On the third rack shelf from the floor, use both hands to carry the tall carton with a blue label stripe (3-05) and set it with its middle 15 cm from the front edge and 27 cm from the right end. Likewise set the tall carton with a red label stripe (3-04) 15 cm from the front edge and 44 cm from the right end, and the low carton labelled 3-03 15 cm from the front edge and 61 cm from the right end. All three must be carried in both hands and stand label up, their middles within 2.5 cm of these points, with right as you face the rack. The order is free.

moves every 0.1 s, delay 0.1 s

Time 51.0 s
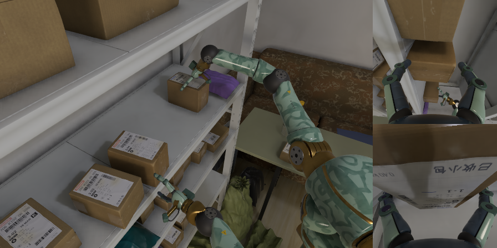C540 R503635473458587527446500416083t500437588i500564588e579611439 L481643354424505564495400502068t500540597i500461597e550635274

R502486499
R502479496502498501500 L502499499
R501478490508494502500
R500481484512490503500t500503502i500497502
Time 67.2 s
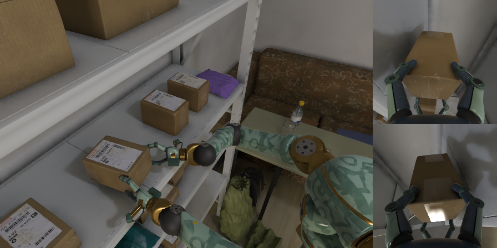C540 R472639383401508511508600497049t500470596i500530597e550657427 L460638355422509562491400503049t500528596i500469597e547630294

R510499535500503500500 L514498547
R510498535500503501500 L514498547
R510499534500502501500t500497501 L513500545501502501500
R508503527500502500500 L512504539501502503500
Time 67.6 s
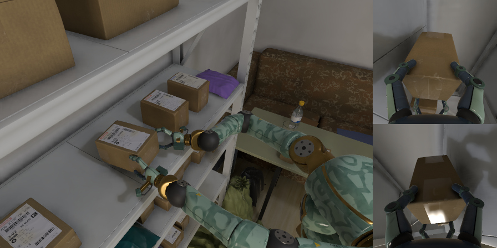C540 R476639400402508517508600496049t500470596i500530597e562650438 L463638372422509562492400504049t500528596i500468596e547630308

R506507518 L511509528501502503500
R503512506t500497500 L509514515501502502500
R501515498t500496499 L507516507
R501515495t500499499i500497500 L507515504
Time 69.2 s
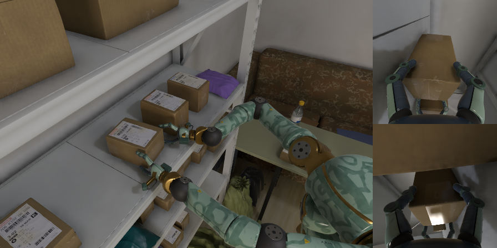C540 R480646411402509518508600496054t500468596i500532597e572641443 L465646377423505564495400502054t500533596i500468597e546637305

R526495492 L530496468
R528495492 L532495468
R529495493 L533495468
R528495493 L531495470
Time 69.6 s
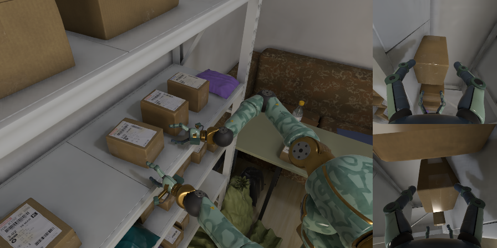C540 R491645408402509518508600496055t500467596i500533597e578633445 L477645364423505564495400502055t500533596i500467597e548631283

R519497495 L521497480
L509499492
R501499500
hold
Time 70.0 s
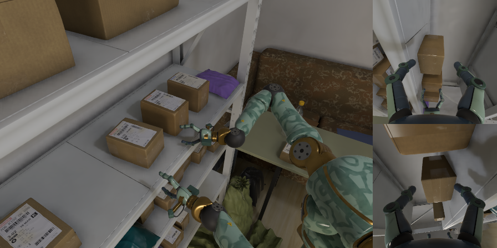C540 R497644406402509518508600496055t500467596i500533597e581630445 L483644357423505564495400502055t500533596i500467597e550629277

hold
hold
R503498498
R503498498 L502498498
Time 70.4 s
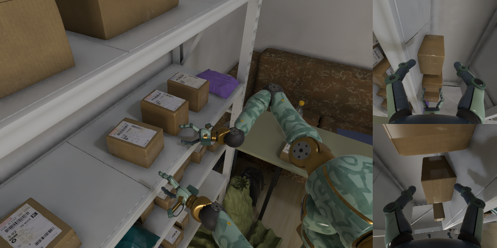C540 R497644406402509518508600496055t500467596i500533597e581630445 L483644357423505564495400502055t500533596i500467597e550629277

hold
hold
hold
hold
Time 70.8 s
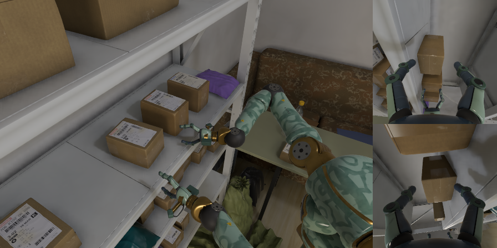C540 R497644406402509518508600496055t500467596i500533597e581630445 L483644357423505564495400502055t500533596i500467597e550629277

hold
hold
hold
hold
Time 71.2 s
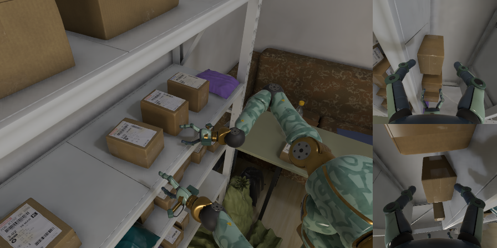C540 R497644406402509518508600496055t500467596i500533597e581630445 L483644357423505564495400502055t500533596i500467597e550629277

hold
hold
hold
hold
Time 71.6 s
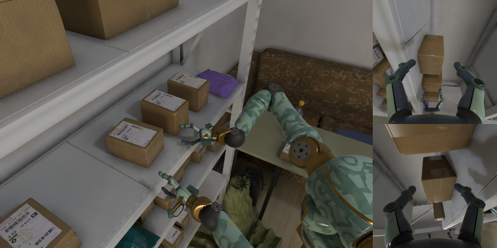C540 R497644406402509518508600496055t500467596i500533597e581630445 L483644357423505564495400502055t500533596i500467597e550629277

done
